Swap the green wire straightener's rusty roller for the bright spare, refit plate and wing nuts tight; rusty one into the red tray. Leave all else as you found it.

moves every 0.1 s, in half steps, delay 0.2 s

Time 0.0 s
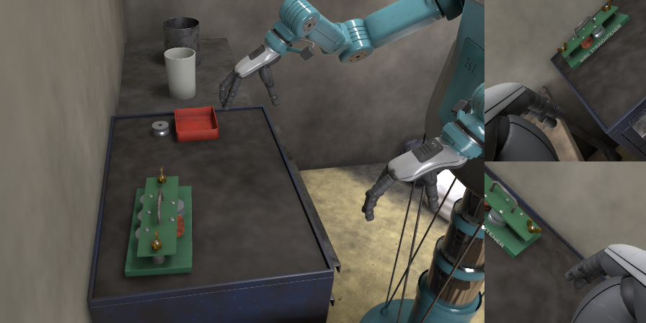C535 R506628491500600500401500485096t515488623i521606624m504606625e573610545 L569629400500600500599500515096t515512623i521394624m504394625e633636381

hold
R504498503500504500500
R509496508500512500500
R517492518500520500500
R525488528500526500500
R535484538500530500500
R544480546500532500500
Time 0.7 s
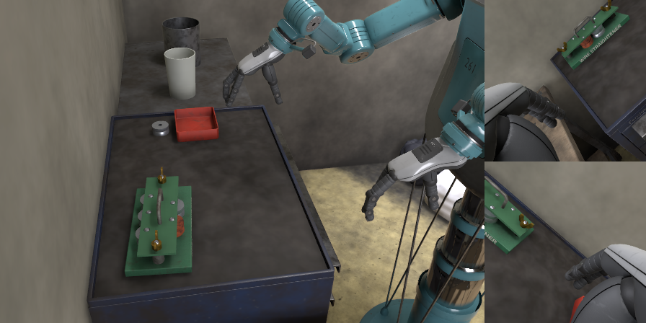C535 R509626493500600500400500496096t515488623i521606624m504606625e574611545 L569629400500600500599500515096t515512623i521394624m504394625e633636381

R547478550500534500500
R545478548500534498500
R537480538500532498500e492470539
R530484531502528498500e478426569
R523488527502526498500e476412569
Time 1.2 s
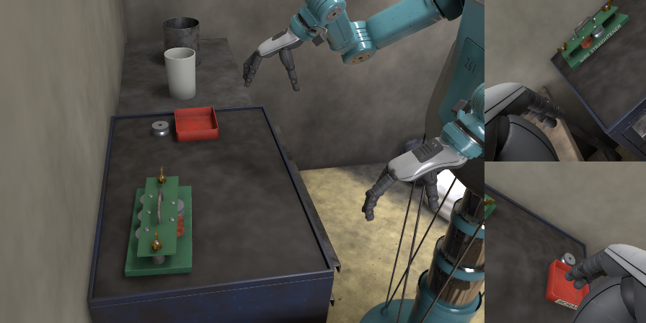C535 R520621505500600499403500525096t515488623i521606624m504606625e577613550 L569629400500600500599500515096t515512623i521394624m504394625e633636381

R518494522500524498500e483426545
R510496512498516500500e491454525
Re496480509
hold
R500500498500500498500
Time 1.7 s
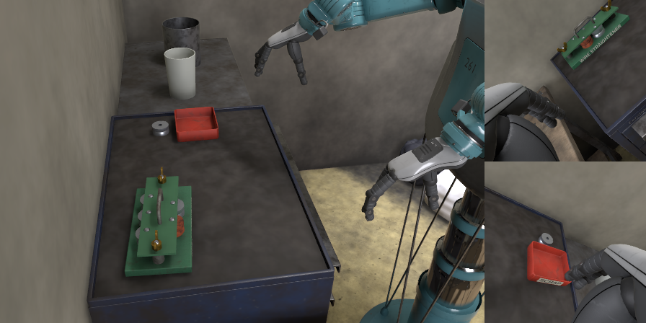C535 R525619510499600500410499543096t515488623i521606624m504606625e573597563 L569629400500600500599500515096t515512623i521394624m504394625e633636381

hold
hold
B501501500
B509505498
B521512494
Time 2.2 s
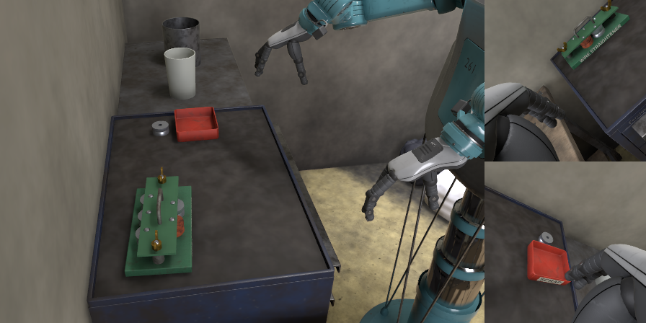C535 R525619510500600500410500543096t515488623i521606624m504606625e572596563 L569629400500600500599500515096t515512623i521394624m504394625e633636381

B534519491
B544525489
R495502497 B548527488
B546526488
B540522489
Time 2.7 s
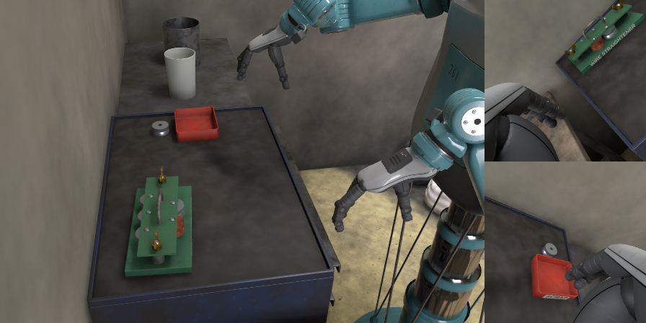C535 R511619502500600500411500546096t515488623i521606624m504606625e562596556 L552629392500600500599500512096t515512623i521394624m504394625e619636372

B529516492
B515508496
hold
hold
hold
